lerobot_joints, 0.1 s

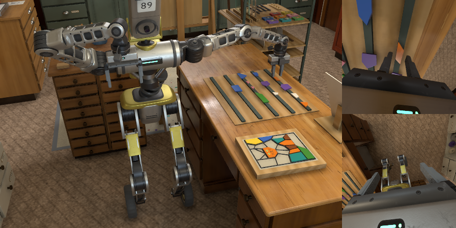R joints 136 39 -97 110 -48 99 -107, 318 -126 352, 0 0 -100, 0 -100 0, 110. L joints 68 111 -148 31 -13 67 74, -114 767 46, 0 0 -100, 5 100 0, 35. Torso joints 345. Base. Camera 1485 -179 931, -83 16 -54, 22 97 -5
{"right_j1.pos": 136.4, "right_j2.pos": 38.6, "right_j3.pos": -96.6, "right_j4.pos": 110.5, "right_j5.pos": -48.1, "right_j6.pos": 98.5, "right_j7.pos": -107.0, "right_grip.pos": 100, "left_j1.pos": 68.4, "left_j2.pos": 111.4, "left_j3.pos": -147.9, "left_j4.pos": 31.4, "left_j5.pos": -12.6, "left_j6.pos": 67.2, "left_j7.pos": 73.7, "left_grip.pos": 32, "t1.pos": 344.9, "forward.pos": 0.0, "left.pos": 0.0, "turn_left.pos": 0.0}

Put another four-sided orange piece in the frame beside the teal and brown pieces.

{"right_j1.pos": 136.4, "right_j2.pos": 38.6, "right_j3.pos": -96.6, "right_j4.pos": 110.5, "right_j5.pos": -48.2, "right_j6.pos": 98.5, "right_j7.pos": -107.1, "right_grip.pos": 100, "left_j1.pos": 78.9, "left_j2.pos": 112.4, "left_j3.pos": -147.7, "left_j4.pos": 28.7, "left_j5.pos": -23.9, "left_j6.pos": 67.8, "left_j7.pos": 76.6, "left_grip.pos": 32, "t1.pos": 344.9, "forward.pos": 0.0, "left.pos": 0.0, "turn_left.pos": 0.0}
